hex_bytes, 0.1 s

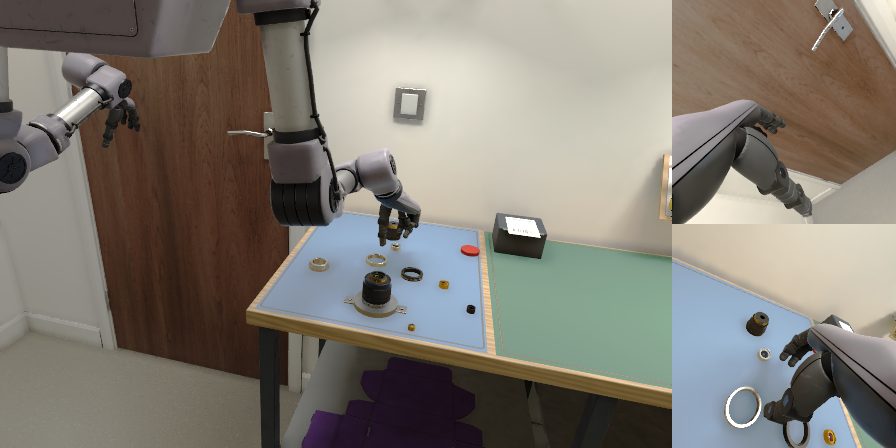R 164 477 1031, 0 100 -1, 69 1 72, 64, tips 15 7 124, 24 86 125, 5 86 125, -11 40 66, -27 38 59. L -545 292 1187, -25 94 24, -23 18 -96, 96, tips 15 12 123, 26 -105 124, 5 -106 125, -16 -106 122, -40 -102 103. Base. Camera 544, 2 40 92, 100 -5 0

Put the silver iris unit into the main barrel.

8698C58317FE7FC80D55C800800800800800800800800800800800800800800800800800800800800800000800800800800800800800800800800800800800800800800800800
